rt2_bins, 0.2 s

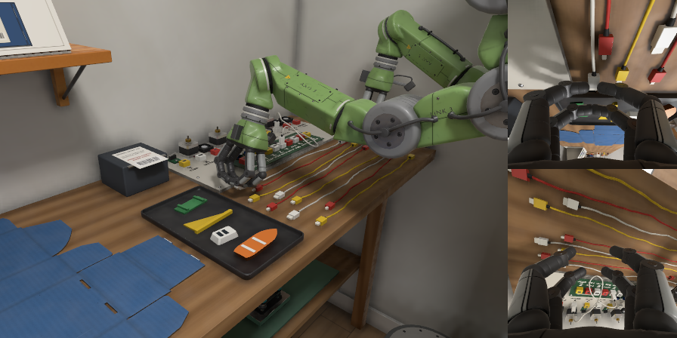R 417 -170 99, 11 17 -98, -34 93 12, 49, tips 18 -31 147, 18 33 147, -18 22 147, -18 -18 147. L 509 276 29, 3 38 -92, -100 5 -1, 9, tips 18 13 131, 18 -12 130, -18 -6 130, -18 6 130. Base. Camera -28 831 416, 60 -69 -41, -75 -66 1

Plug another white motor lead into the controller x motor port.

0 141 140 140 141 128 130 157 128 128 128 128 128 128 128 128 128 128 128 128 130 119 159 106 119 125 255 128 130 130 128 125 130 128 125 130 128 130 130 128 128 128
